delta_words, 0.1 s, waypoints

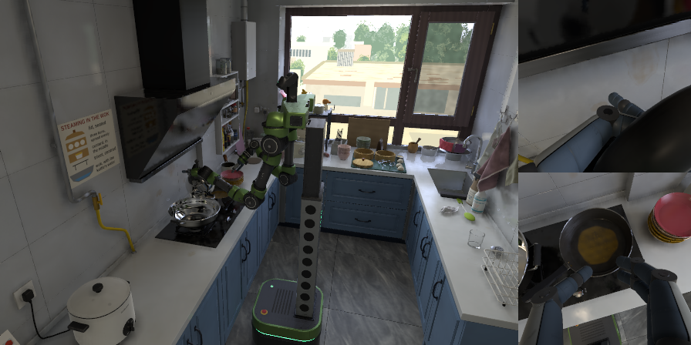R -175 950 2358, -51 82 26, 46 0 89, 34, tips 0 -26 145, 12 25 146, -12 25 147. L -495 855 2087, -91 13 40, 42 31 86, 0, tips 0 14 147, 12 35 59, -12 33 58. Base. Camera 1437, 0 38 92, 100 0 0

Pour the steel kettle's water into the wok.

R right 1 tipaway 0 open 1t500500500i500500500m500500500 L right 1 down 2 near 7 tipaway 4 tipright 2t500498500i500468465m500452460 B500500500
